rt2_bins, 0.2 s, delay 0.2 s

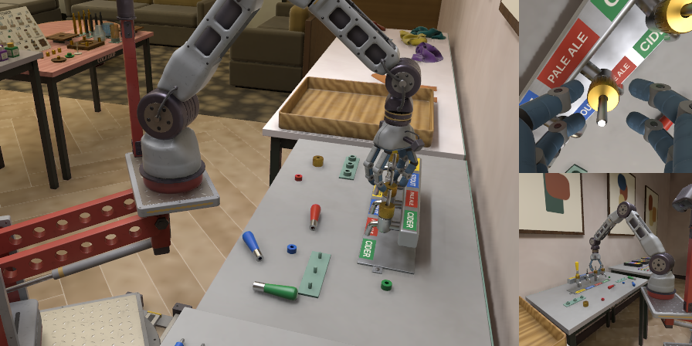R 778 -314 139, 0 0 -100, -99 -12 0, 42, tips 19 -28 146, 18 30 147, -18 29 146, -18 -29 146. Base. Camera 130 -1254 700, 29 85 -45, 95 -31 2

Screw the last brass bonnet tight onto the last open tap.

0 126 157 138 128 128 182 175 128 128 128 128 127 128 128 128 128 128 129 128 128 128 128
